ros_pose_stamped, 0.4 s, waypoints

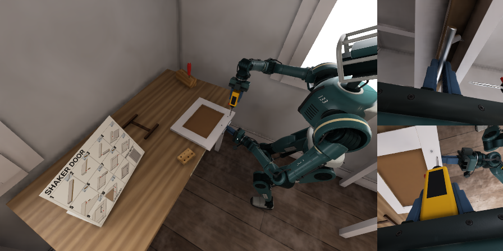R 502 -40 1004, 5 22 -98, -98 18 -1, 42. L 498 -2 769, 89 -45 3, -3 0 100, 11. Base. Camera 509 856 1719, 20 -63 -75, -95 -32 2
right_pose: {position: {x: 0.5020, y: -0.0396, z: 1.0042}, orientation: {x: -0.636, y: 0.763, z: 0.069, w: 0.088}}
right_gripper: {position: 0.0419}
left_pose: {position: {x: 0.4978, y: -0.0020, z: 0.7695}, orientation: {x: 0.594, y: 0.363, z: 0.381, w: 0.608}}
left_gripper: {position: 0.0109}
base: {forward: 0.0000, left: 0.0000, turn_left: 0.000}

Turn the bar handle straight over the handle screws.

right_pose: {position: {x: 0.5013, y: -0.0402, z: 1.0050}, orientation: {x: -0.636, y: 0.763, z: 0.069, w: 0.088}}
right_gripper: {position: 0.0319}
left_pose: {position: {x: 0.5010, y: -0.0034, z: 0.7668}, orientation: {x: 0.593, y: 0.363, z: 0.382, w: 0.609}}
left_gripper: {position: 0.0004}
base: {forward: 0.0002, left: -0.0001, turn_left: 0.000}
